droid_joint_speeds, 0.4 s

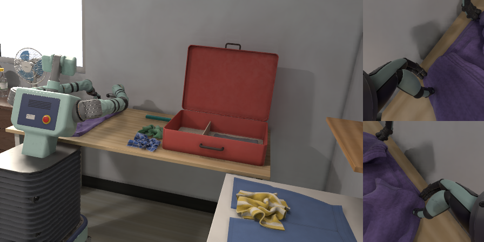R joints 98 33 -54 49 73 -71 49, 801 -112 19, 5 0 -100, 99 14 5, 33, tips 12 17 105, 18 62 105, 3 62 105. L joints 102 27 -57 38 75 -68 45, 812 87 19, 5 0 -100, -99 14 -5, 33, tips 12 -17 104, 18 -62 105, 3 -63 105. Torso joints 86. Base. Camera -1448 -1103 748, 93 21 -31, 25 -97 8

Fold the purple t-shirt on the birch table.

[-0.01, -0.01, 0.00, -0.02, -0.01, 0.02, -0.01, 0.58, 0.000, -0.003, 0.000, 0.000, 0.000, 0.000, 0.000, 0.003, 0.000, -0.01, 0.00, 0.00, -0.01, 0.00, 0.01, -0.01, 0.59, 0.000, 0.000, 0.000, 0.000, 0.000, 0.000, 0.000, 0.000, 0.000, 0.000, 0.000, 0.000, 0.000]
